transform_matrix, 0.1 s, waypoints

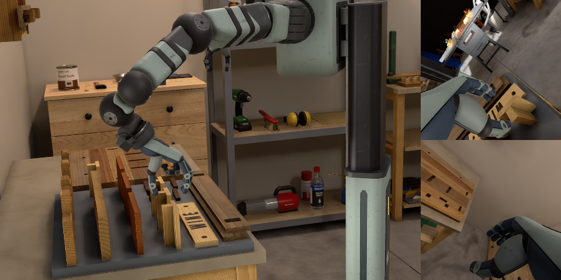R 468 -349 275, 1 1 -100, 98 18 1, 50, tips 13 8 105, 18 71 106, 3 71 105, -10 72 102. L 222 616 144, 1 -1 -100, 82 57 1, 48, tips 13 -9 105, 20 -70 106, 5 -70 105, -8 -34 55. Base. Camera -327 1741 540, 36 -90 -23, -93 -36 -5
right matrix: -0.176 0.984 0.010 0.468 0.984 0.176 0.008 -0.349 0.006 0.011 -1.000 0.275; gripper: 0.050; thumb: 0.013 0.008 0.105; index: 0.018 0.071 0.106; middle: 0.003 0.071 0.105; ring: -0.010 0.072 0.102
left matrix: -0.565 0.825 0.015 0.222 0.825 0.565 -0.008 0.616 -0.015 0.008 -1.000 0.144; gripper: 0.048; thumb: 0.013 -0.009 0.105; index: 0.020 -0.070 0.106; middle: 0.005 -0.070 0.105; ring: -0.008 -0.034 0.055
base: 0.000 0.000 0.000

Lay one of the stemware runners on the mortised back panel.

right middle: 0.003 0.070 0.105
left matrix: -0.565 0.825 0.006 0.222 0.825 0.565 -0.008 0.619 -0.010 0.001 -1.000 0.125; gripper: 0.046; thumb: 0.013 -0.011 0.105; index: 0.020 -0.069 0.106; middle: 0.005 -0.068 0.105
